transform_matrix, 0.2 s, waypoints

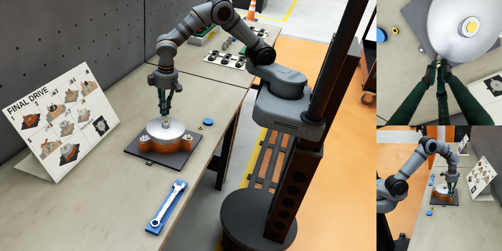R 519 207 93, 0 1 -100, -24 97 1, 14. Base. Camera 63 1203 818, 26 -77 -58, -92 -37 8
matrix: -0.972 -0.236 0.000 0.519 -0.236 0.972 0.006 0.207 -0.001 0.006 -1.000 0.093; gripper: 0.014
base: 0.000 0.000 0.000

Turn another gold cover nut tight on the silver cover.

matrix: -0.958 0.288 0.003 0.519 0.288 0.958 0.005 0.206 -0.001 0.006 -1.000 0.087
